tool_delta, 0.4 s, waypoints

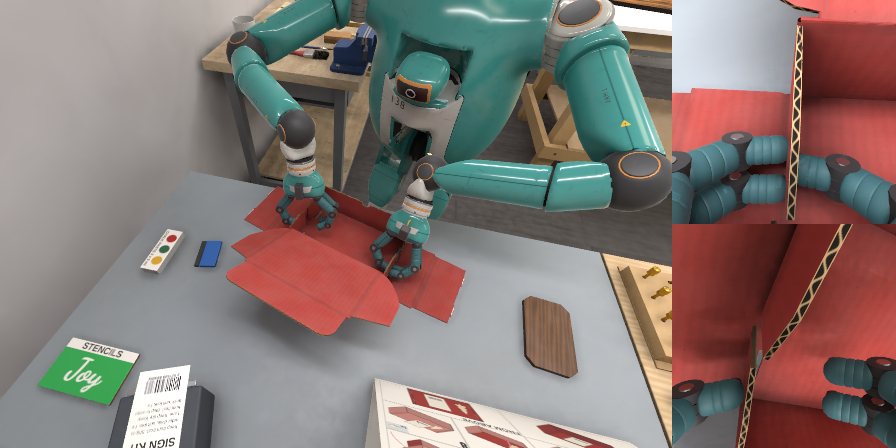R -51 572 460, 7 97 -24, 99 -10 -13, 45, tips 0 -32 130, 12 31 130, -12 30 131. L 134 598 347, -29 79 -54, -87 2 50, 0, tips 0 11 129, 12 -4 130, -12 -5 126. Base. Camera 607, 2 78 63, 100 -2 0

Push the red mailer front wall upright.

R484546513503492477499t500501499i500500500m500500500 L492500510500500500500t500486491i500510493m500510498 B500500500
